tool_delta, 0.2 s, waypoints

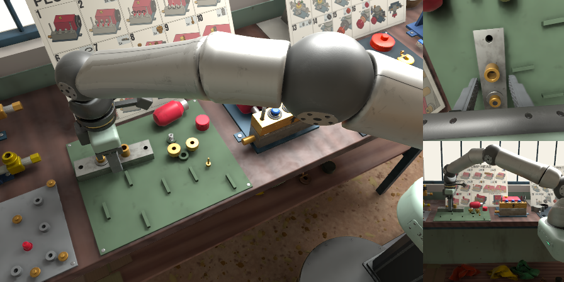R -195 595 400, 1 100 0, 37 0 -93, 48. Camera 621, 1 80 60, 100 -1 0

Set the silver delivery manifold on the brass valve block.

R500500504500500500500
